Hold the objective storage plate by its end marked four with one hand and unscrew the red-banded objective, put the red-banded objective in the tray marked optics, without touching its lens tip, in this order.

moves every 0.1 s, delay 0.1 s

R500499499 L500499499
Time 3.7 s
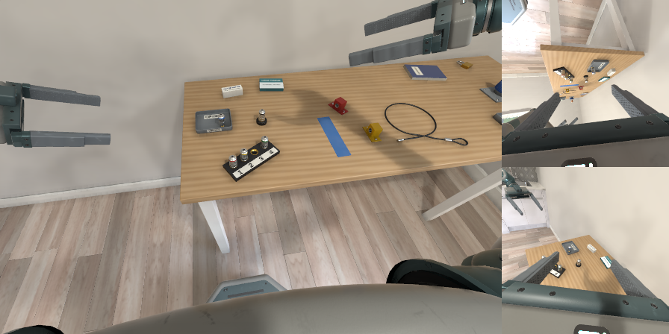C555 R558559372424548545549496587128e646584291 L415586343574552543452497588128e332566237

R499501499500499499500 L502500499501501501500
R498503498 L504501499503502503497
R495507498500497497500 L507502499504504506500
R493511498500495495496 L509503500506506508494
R489517498500492493500 L512504500508508510500
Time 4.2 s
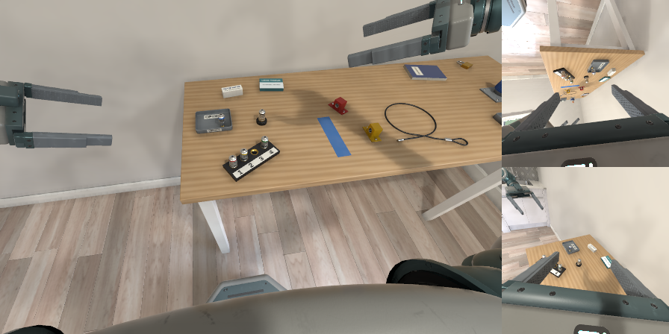C555 R557560371424549543547495588124e646584293 L416587343573553542454492589128e332567238

R486522498501490492500 L515507500510510513490
R482527497500488490500 L518509500511512515500
R480530496500486489495 L520509500512513516488
R479532496500485488500 L521509500512515517500
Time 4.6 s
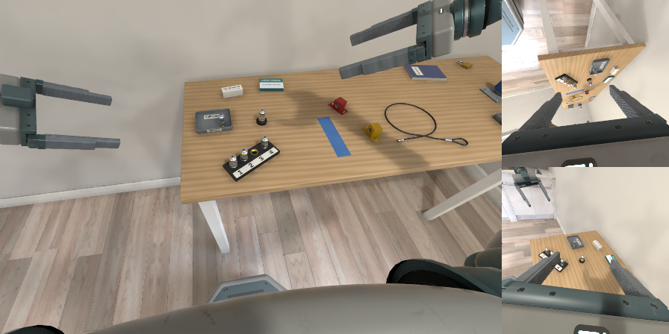C555 R552568371425556535536491593119e642586298 L421589343570559540467477592115e333570245

R478534496500484488500 L520509500512515517497
R479534496500483489500 L520509500512516517500
R479534496500483489495 L520509500511516516497
R479533496500483490500 L521509500511516516500
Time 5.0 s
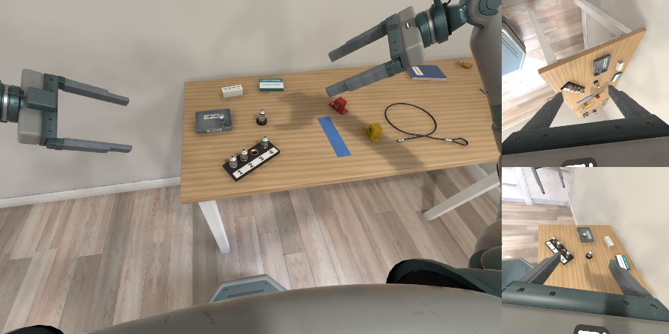C555 R543577372427566520516488598114e634586308 L425590343565566538488460591109e335571253

R479533496500483490500 L521508500511517516497
R479533496500482490500 L521509500511517516500
R479533496499482491495 L520508500510518516496
R479532496499482491500 L520508500510518516500
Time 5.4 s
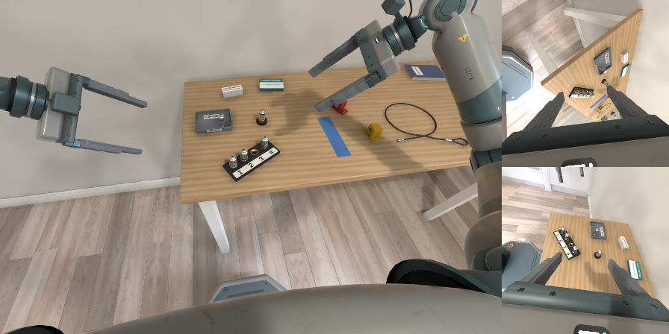C555 R536588371433574506495487599109e626588316 L432593344559573535513449585102e339574263

R479532496499482492497 L520509500509518515497
R479532496499482492500 L520509500509519515500
R479532496498481493500 L520509500508519515497
R479532496498481493500e472502521 L520508500508520514500
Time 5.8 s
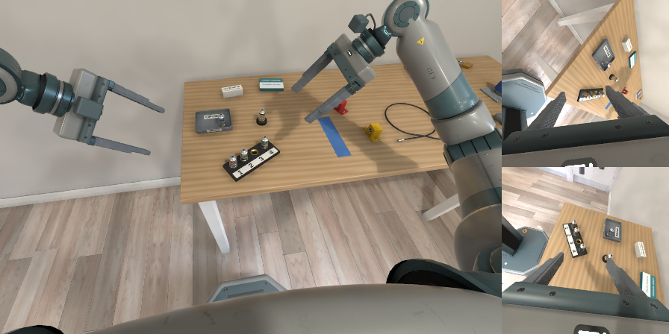C555 R528600370441580490471491595106e617591323 L439597344552580530542445572096e344575274

R480532496498481494496e476495520 L520508500508520514496
R481531496498482494500e479492519 L520508500507520514500
R482529496498483495500e478492518 L520508499507520514497
R485525497498485496500e478495516 L521508499507520514500
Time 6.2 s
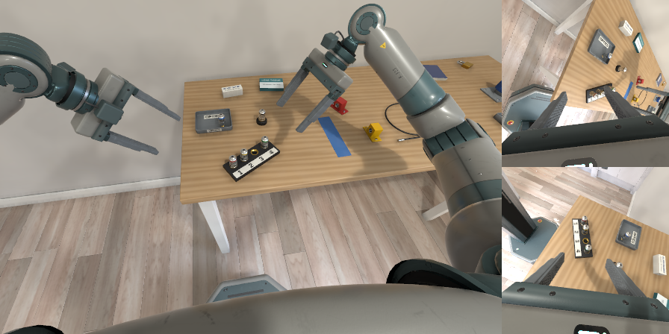C555 R523609369449583477453495588102e610589329 L445599344546585527563448558089e350575284

R487520497498487497500e479498513 L521508500506521513497
R490515497498490498500e483499510 L521508500506521513500
R493511498499493499500e489497508 L520508500505522513496
R496507499500496499500e494495506 L519508499505522513500
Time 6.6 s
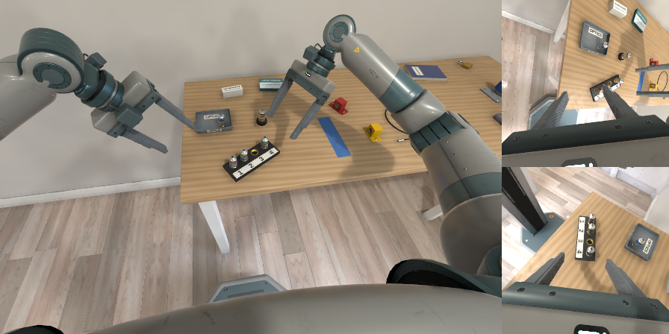C555 R518616368455584468441499581102e604588332 L452603345539589523581455537082e357574294

R498503499e496497504 L520508499504522512497
L520507499504522512500
R500499499500500500500 L520508500503522512497
R500499499 L520508500503523511500
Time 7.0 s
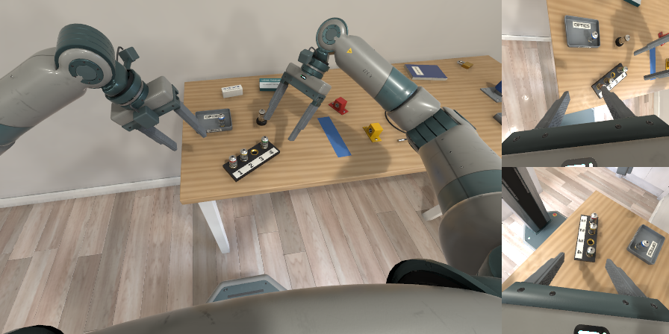C555 R518618368457584467439500579102e604587333 L459606345530594518594468510076e365573303

L520508500503523511496
L520508500502523511500
L519507500502523511497
L519508499501523510500
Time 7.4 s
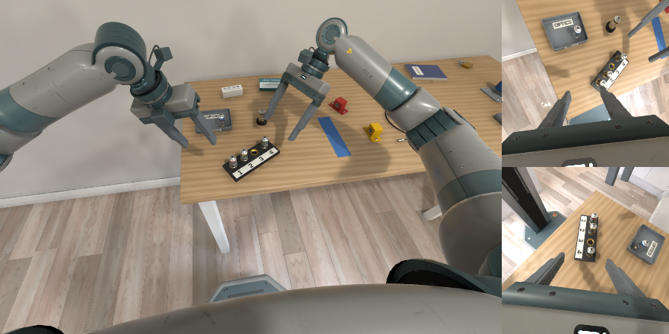C555 R518618368457584467439500579102e604587333 L465609345522597513597480484069e374571311

L519508499501523510497
L520507500500524509500
L520507500500524509497
L520507500499524509500
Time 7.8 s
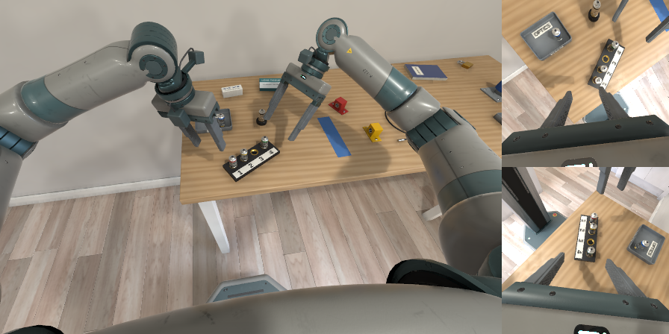C555 R518618368457584467439500579102e604587333 L471611345516598509592489462063e383569318

L519507499499524509496
L519507499499524508500e530487517
L519507499498524508500e526479516
L516506500498521507500e524479514
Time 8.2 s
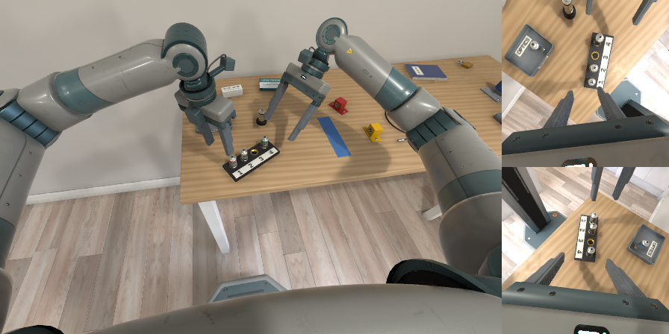C555 R518618368457584467439500579102e603587333 L477614345508600504579496439059e393565323

L514505500498518506500e524485512
L511504499498514504500e518494508
L508503499499511503497e515497506
L505502499499508502500
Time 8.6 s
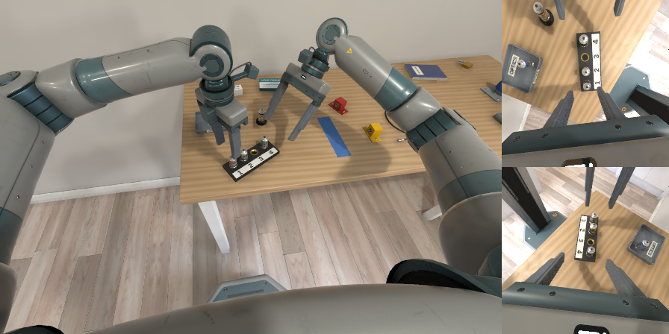C555 R518618368457584467439500579102e603587333 L482616346501600501565499424059e399561327

hold
L501500499
hold
hold
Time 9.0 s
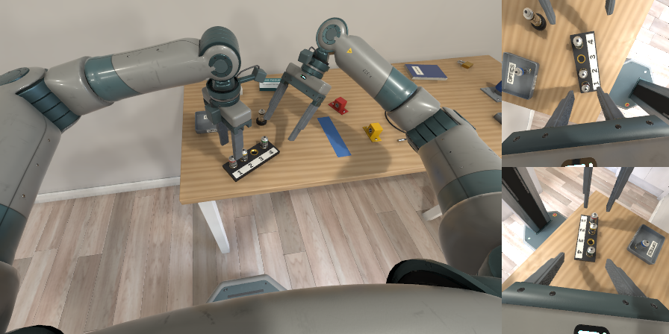C555 R517618368457584467439500579102e603587333 L483616346500600500561500421056e401561327

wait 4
R499498498 L499498498
R498498497
L498498498
hold
hold
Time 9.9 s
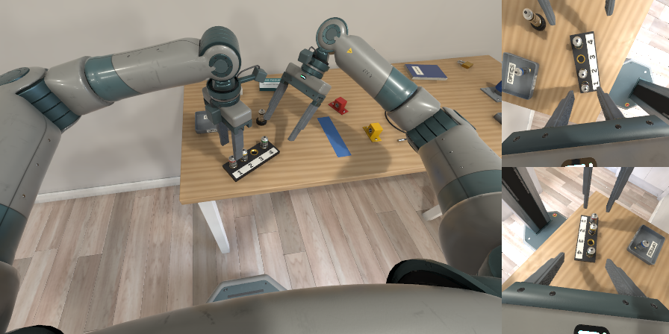C555 R517617368457584467439500579102e603587333 L483616345500600500561500421056e401561327

hold
R499499499500500500497
R499502499 L500499498500501500500
R498507498500500500495 L500500498500503500500
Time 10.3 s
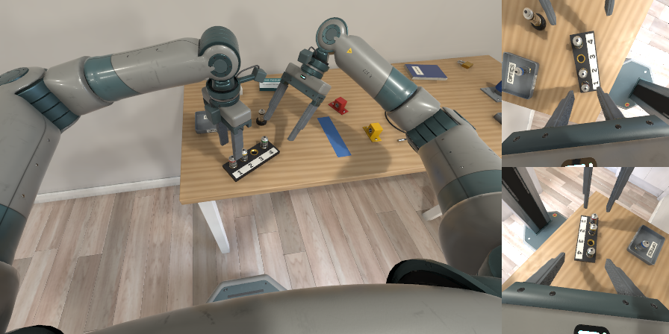C555 R517618368457584467439500579095e603587333 L483616345500600500561500420056e401561327

R495516496 L500501499500507500500
R493524495500499500500 L499503499500510500497
R491530494 L499504499500514500500
R491531494 L499505499500517500500
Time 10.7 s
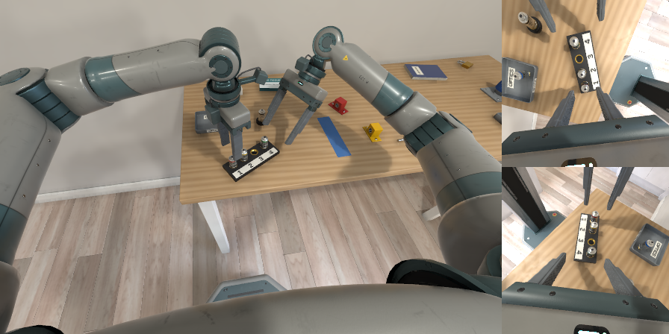C555 R516624367457584466438500579095e603591332 L483617345500600500553500415053e401561327

R491527494 L499506499501519500500
R492522494500500500497 L499506499501520500500
R493516494 L499505499500518500500
R495511495500500500460 L499504499500515500497
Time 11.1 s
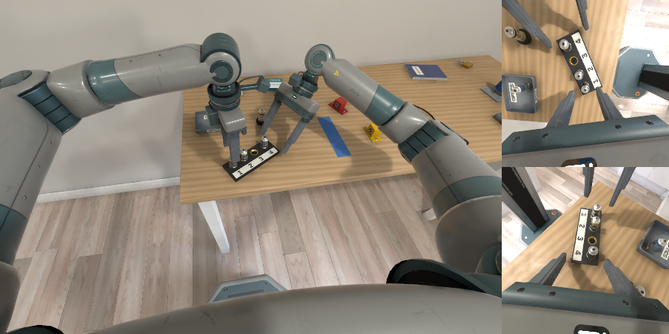C555 R513633365457584466438500579092e601595330 L483619345500600500533500406053e401562327

R496507496501500500460 L500502499500511500500
R498503498501500499460 L500501499500508500500
R498503498500500499490
R498503498500500500490 L499500500
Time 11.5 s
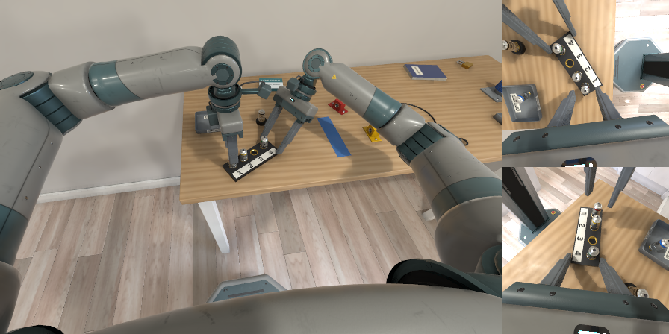C555 R512634365457584466438500579070e601595330 L483620346500600500523500403050e401562327

R498503498500500500490
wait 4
L499503499500500500497
L499508499500500500489
L498516498
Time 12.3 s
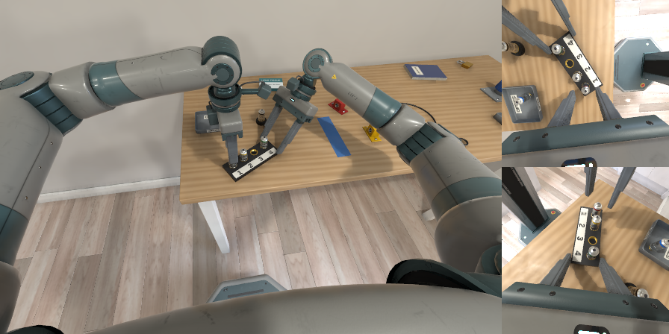C555 R512633365457584466438500579070e601595330 L483621346500600500523500403039e401563327

L498523498501500500497
L498526498
L499525499
L499519499
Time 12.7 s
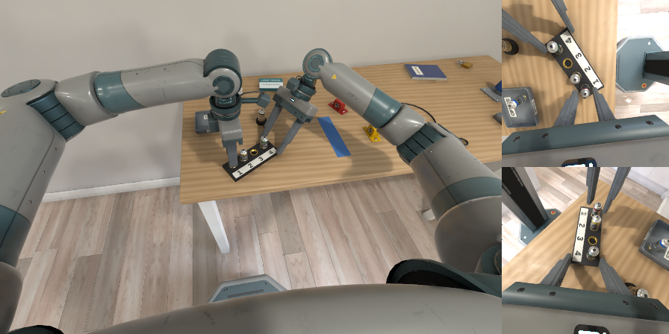C555 R512633365457584466438500579070e601595330 L482628346499600500523500403036e400568326

L499515499
hold
hold
hold
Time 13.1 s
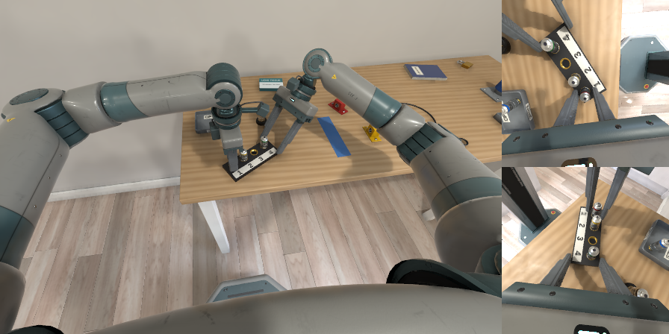C555 R512633365457584466438500579070e601595330 L482633345499600500523501403036e400570326

L499500499500500499464
hold
hold
L499499499500500500500
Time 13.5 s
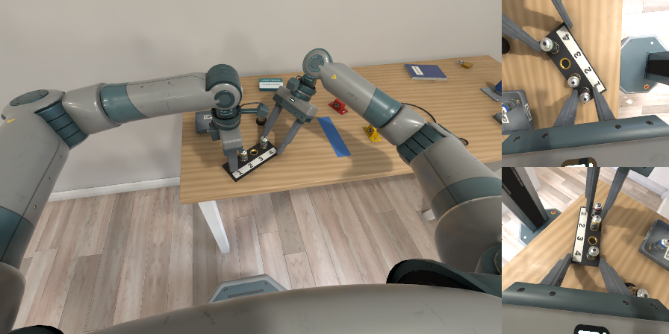C555 R512633365457584466438500579070e601595330 L482633346500600500523500403036e400570326

hold
hold
hold
hold
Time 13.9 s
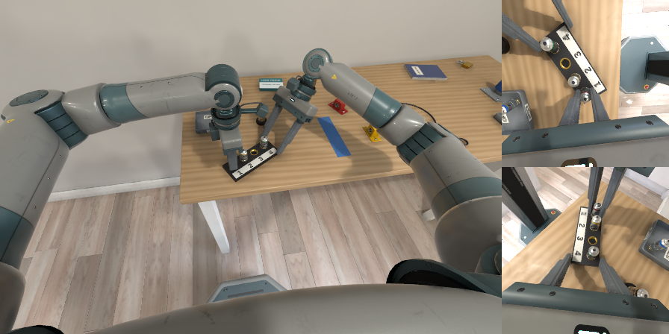C555 R512633365457584466438500579070e601595330 L482633345500600500523500403023e400570326

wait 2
L499499499500478500500
L499499499500456500500
L499499499500437500500e503509499
L499499500500431500500
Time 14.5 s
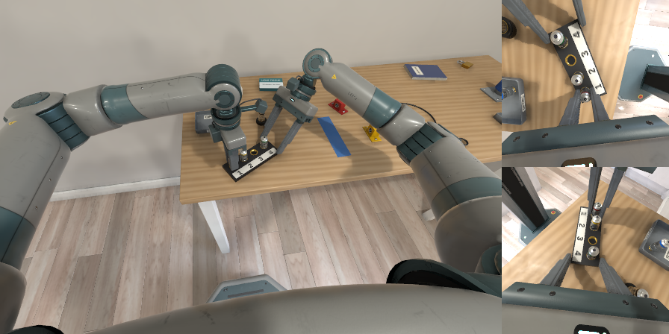C555 R512633365457584466438500579070e601595330 L482633345500600500556500417023e400572325

L499499500500429500500
L499499500500429500500
L500499499500428500500
L499499500500428500500
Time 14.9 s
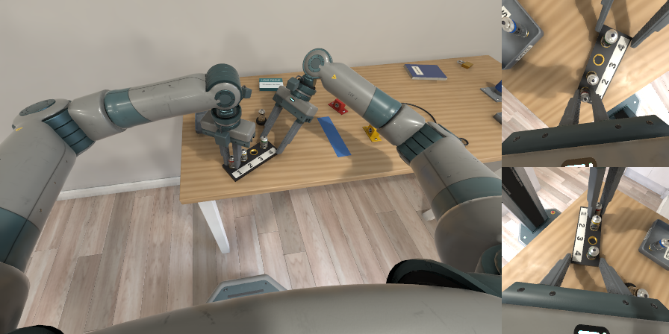C555 R512633365457584467439500579070e601595330 L482633346500600500598500482023e401576325

L499499499500429500500
L499499499501429500500e503513497
L499499499501429500500
L499499499501429500500
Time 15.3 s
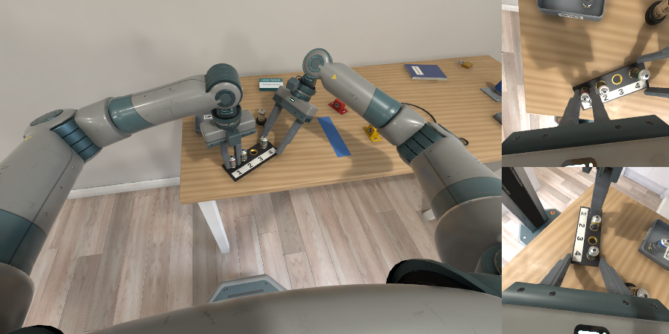C555 R512633365457584467439500579070e601595330 L482633346500600500575500566023e402581323

L499499499500429500500
L499499499500432500500
L499499499500451500500
L499499499500472500500
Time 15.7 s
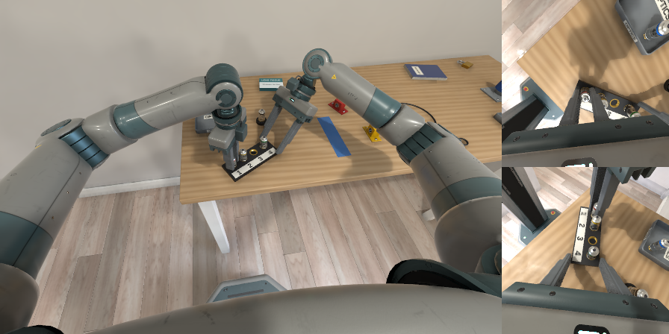C555 R512633365457584466438500579070e601596330 L483633346500600500517500599023e404587322

hold
hold
hold
hold
L499499499500500500510
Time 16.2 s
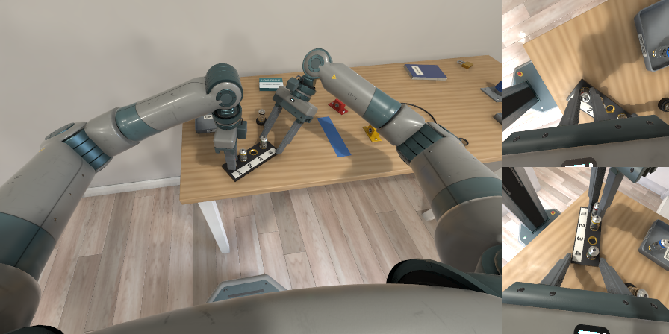C555 R512633365457584466438500579070e601596330 L483633346500600500511500599023e405587322

L499499499500500500504
hold
hold
hold
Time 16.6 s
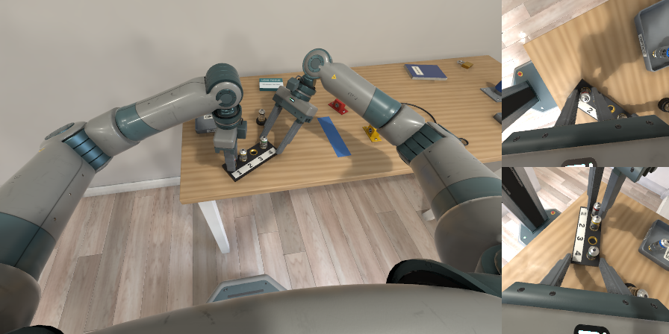C555 R512633365457584466438500579070e601596330 L483633346500600500511500599028e405587322

hold
L500499499501513500500e493483504
L500499499501534500500e488459510
L499499499500555500500
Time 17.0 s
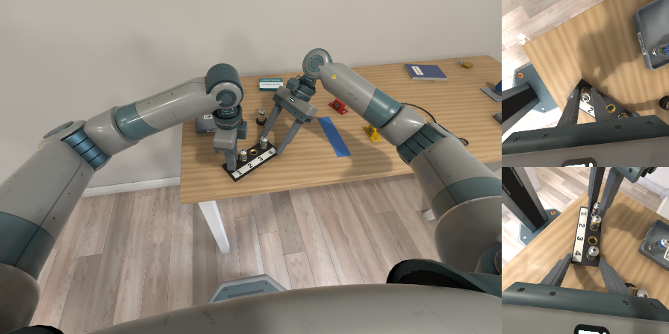C555 R512633365457584466438500579070e601595330 L483633346499600501531499595027e403583323

L498499499499567500500e489465507
L499499499499571500500
L499499500499573500500
L499499499500573500500
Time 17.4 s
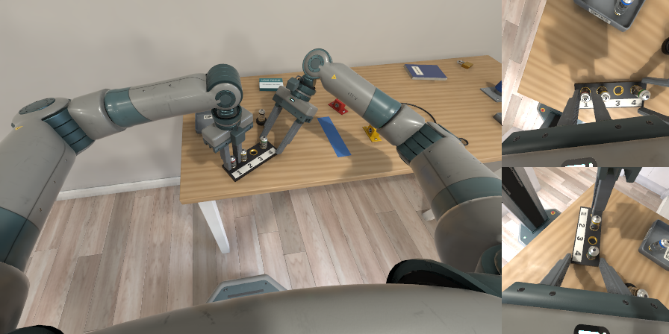C555 R512633365457584466438500579070e601596330 L483633346499600500584500554027e401573325

L499500499499573500500
L499499499500573500500e497486502
L499499500500573500500
L500499499500573500500
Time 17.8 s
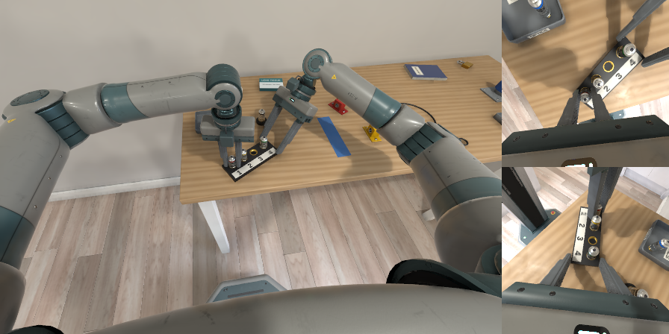C555 R512633365457584466438500579070e601596330 L482633346500600500597500475027e400569326

L500499499499573500500
L500499499499573500500
L499499499500573500500
L499499499500573500500
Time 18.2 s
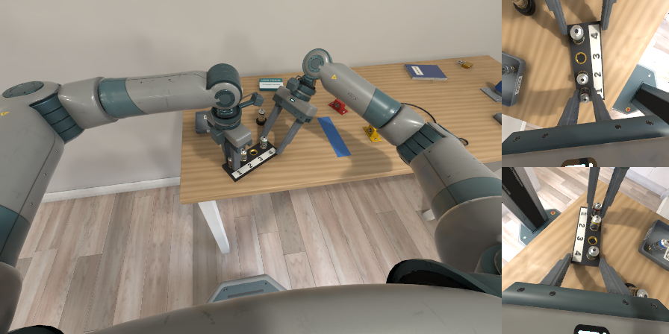C555 R512633365457584466438500579070e601596330 L483633346500600500539500408027e400566326

L499499499500573500500e500487502
L499499499500573500500
L499499500500573500500
L500499500500574500500
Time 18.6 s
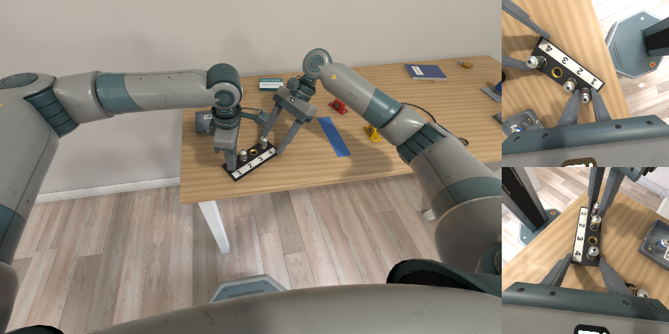C555 R512633365457584466438500579070e601596330 L482632346500600500459500409027e400562327

L500499500500574500500
L500500499500573500500
L499500499500573500500
L499499499500573500500e501492501
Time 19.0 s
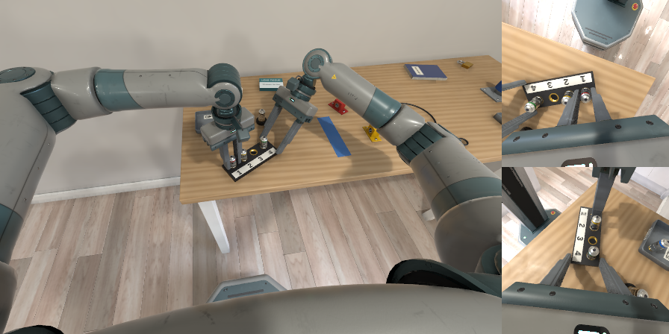C555 R512633365457584466438500579070e601596330 L483633346500600500409500458027e400560327

L499499499500573500500
L499499499500573500500
L500500499500573500500
L500499499500573500500
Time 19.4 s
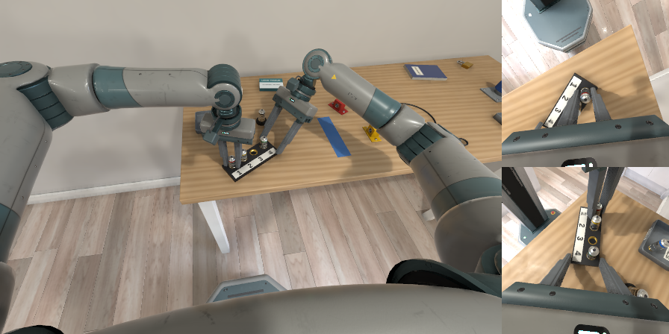C555 R512634365457584466438500579070e601596330 L482633345500600500408499538027e400558328

L500499499500573500500
L499499499500561500500e501492501
L499499499500539500500
hold
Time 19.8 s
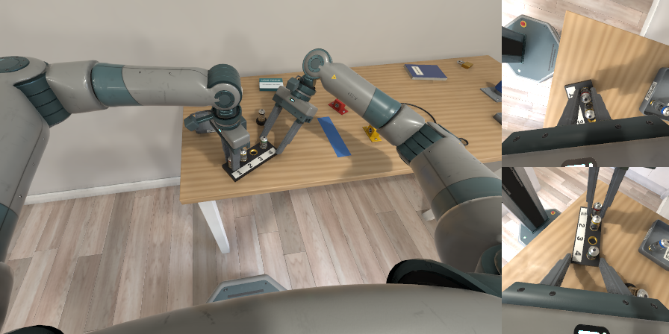C555 R512633365457584466438500579070e601596330 L482633345500600501456499590027e400555328

L500499499499506500500
L499499500499502500473
hold
hold
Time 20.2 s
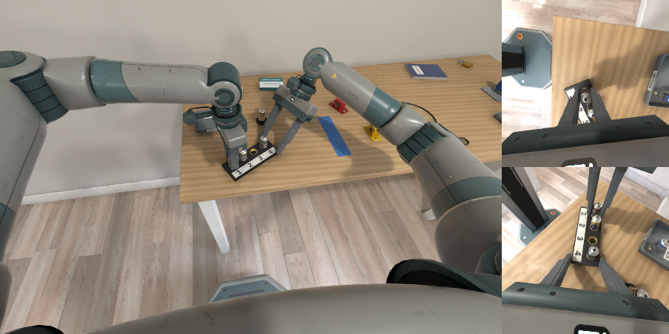C555 R512633365457584466438500579070e601595330 L482632346500600500459500591023e400554328

hold
L499500499501487500500
L499500499501465500500
L499499499501444500500
L499499499500432500500
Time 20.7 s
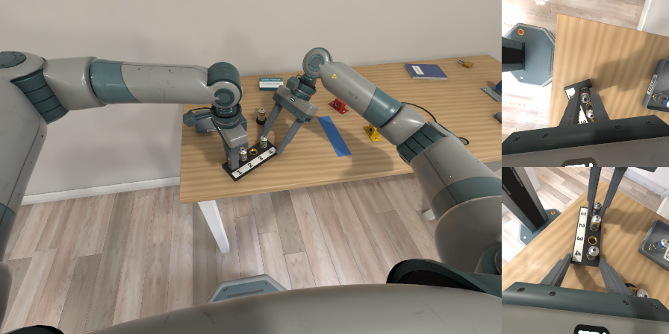C555 R512633365457584466438500579070e601595330 L482632346500600500435500576023e400555328

L499499499500428500500
L500499499501427500500
L500499499501426500500
L500499499501426500500e499506499
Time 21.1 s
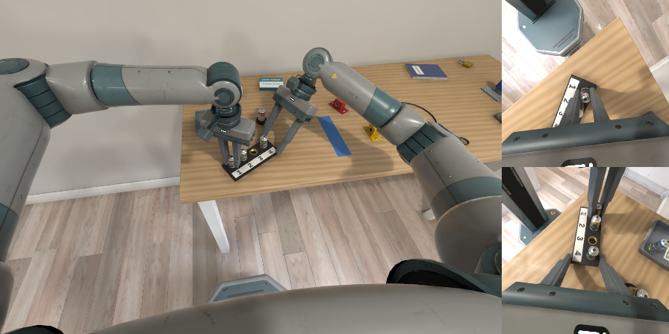C555 R512633365457584466438500579070e601595330 L482632345500600500400500505023e400558327

L500499499500426500500
L500499499500426500500
L500499499500426500500
L500499499501426500500
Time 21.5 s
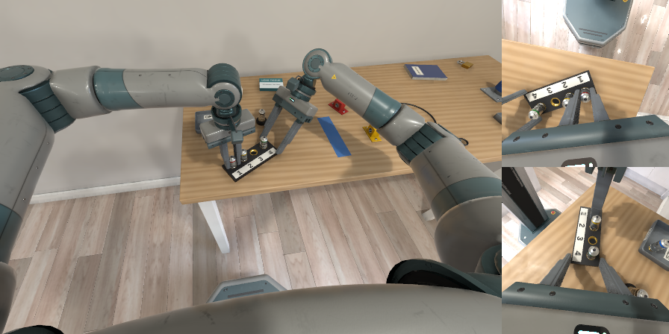C555 R512633365457584466438500579070e601596330 L482632345500600500422500437023e400561327

L500499500501426500500e500508499
L500499500501426500500
L500499500500426499500
L500499500501426499500
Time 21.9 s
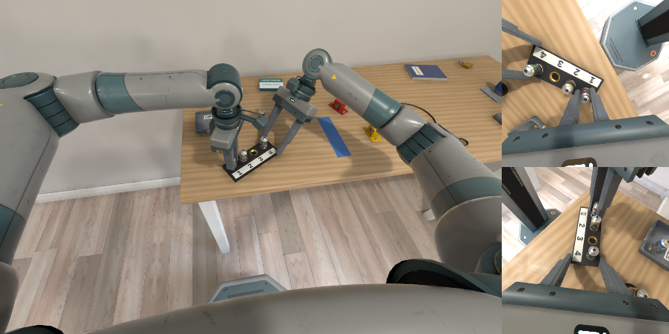C555 R512634365457584466438500579070e601596330 L482633345499600500494500400023e400564327

L500499500501426500500e501509499
L500499500501426500500
L500500500501426500500
L500499500501426500500
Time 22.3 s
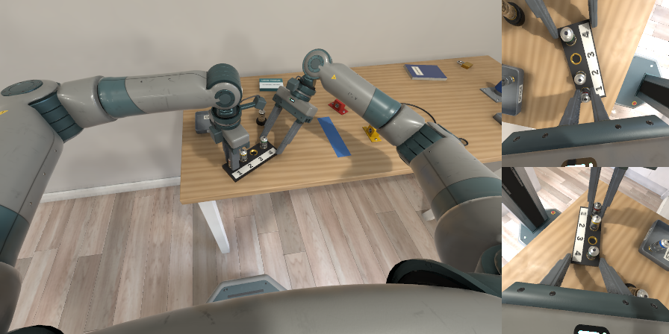C555 R512634365457584466438500579070e601596330 L483633345500600500576500436023e400567326

L500499500501426500500e500511498
L500500500501426500500
L500500500501426500500
L500499500501426500500
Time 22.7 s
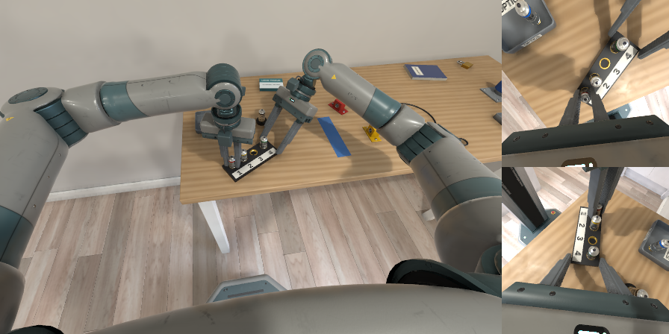C555 R512634365457584466438500579070e601596330 L483633345500600500599500513023e401571326

L500499500501426500500e501512498
L499500500501426500500
L499500500501426500500
L499499499501426500500
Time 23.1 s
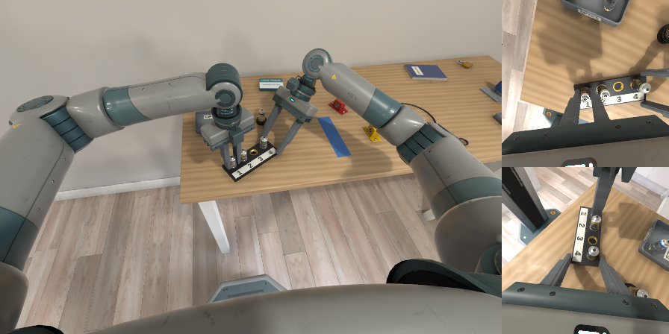C555 R512633365457584466438500579070e601596330 L483632346499600500566500575023e401575325

L499499499501439500500
L500500499501461500500
R500503498
L500500499500494499500
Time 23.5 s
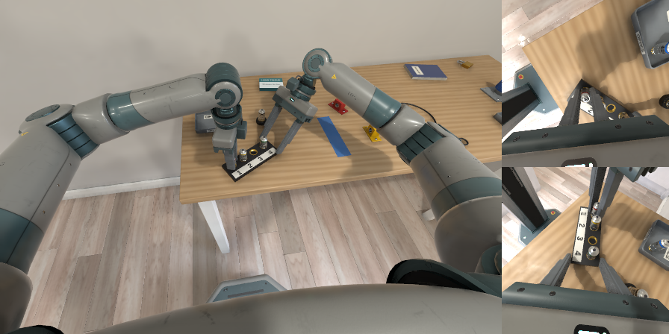C555 R512633365457584466438500579070e601595330 L482632345499600500507500600023e402578324

hold
hold
L499500499500500500510
L499500499500500500504
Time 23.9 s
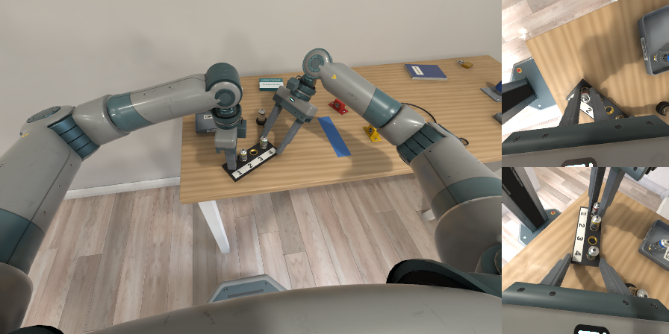C555 R512633365457584466438500579070e601596330 L483632346500600500506500600023e402579324

hold
hold
L500499499500504500500
L500499499500523500500e499491502
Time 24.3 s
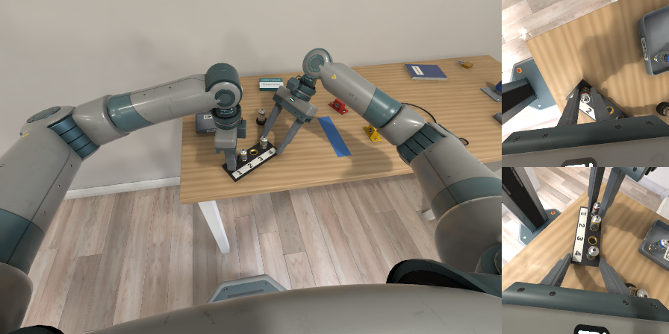C555 R512633365457584466438500579070e601595330 L482632345500600500507500600027e402579324

L500499499500545500500
L499499500500563500500
L499499500500571500500
L499499500500574500500
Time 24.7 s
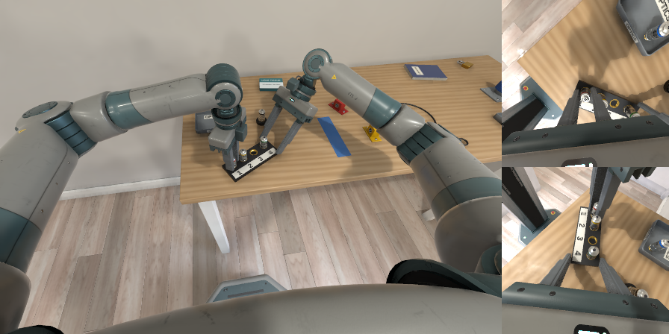C555 R512634365457584466438500579070e601596330 L482633345500600500552500586027e401575325

L499499499500574500500
L500499499500574500500e497487502
L500499499500574500500
L500498500500574500500
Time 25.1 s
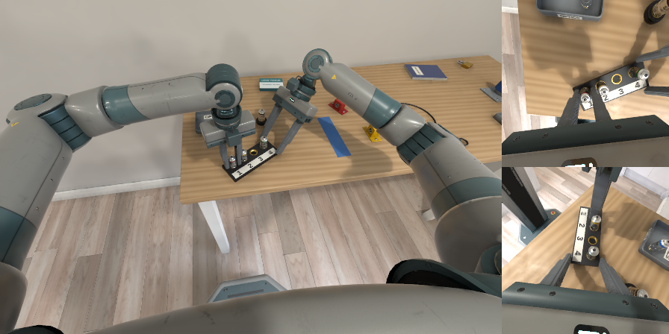C555 R512634365457584466438500579070e601596330 L483632346500600501600500509027e400570326

L499499499499575500500
L499499499499574500500
L499499499500574500500e499487502
L500500499500574500500
